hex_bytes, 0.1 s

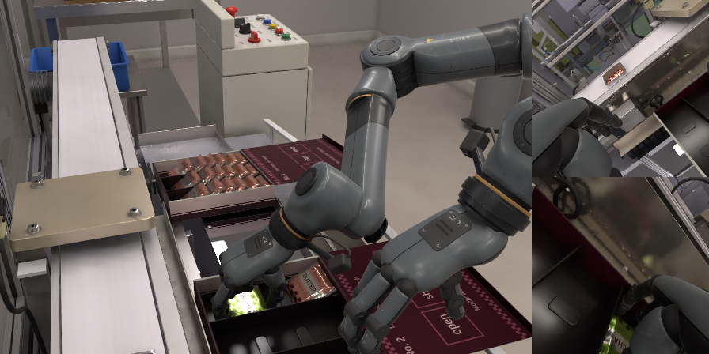R -26 586 654, -5 98 19, -97 -1 -25, 40, tips 16 9 123, 27 87 125, 6 44 66, -13 42 59. L 144 409 436, 0 100 0, 95 0 31, 96, tips 17 13 122, 29 -106 123, 6 -107 125, -18 -107 121. Camera 616, 0 49 87, 100 -1 0

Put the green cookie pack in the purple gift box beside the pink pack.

806802817800800800BBD800800800800800800800800800800800800800800800800800800000800800800800800800800800800800800800
